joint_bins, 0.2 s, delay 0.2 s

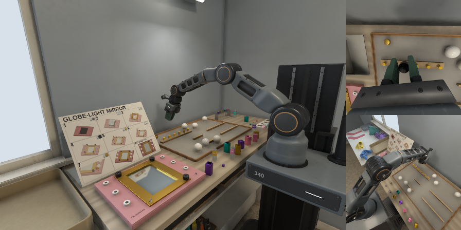R joints 89 51 63 7 45 -15, 81 -659 139, 8 -37 -92, -98 -20 -1, 24. Torso joints 498. Base. Camera 847 174 450, -67 -70 -25, -72 70 -3

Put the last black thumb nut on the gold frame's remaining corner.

118 114 153 142 121 100 45 128 128 128 128
